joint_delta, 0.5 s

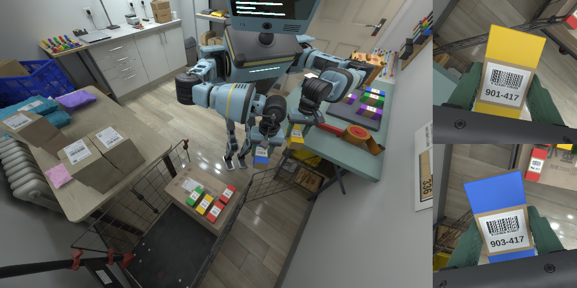R joints 130 33 -98 90 95 -88 80, 570 -181 982, 10 -4 -99, -41 -91 0, 51. L joints 122 16 -85 92 -92 91 -128, 517 11 985, 12 -6 -99, -42 -91 0, 51. Torso joints 398. Base. Camera 877 -441 1490, -62 15 -77, 26 97 -2

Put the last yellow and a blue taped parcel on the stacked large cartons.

R501500500502500499502497 L501502501504500500502497 B516422365
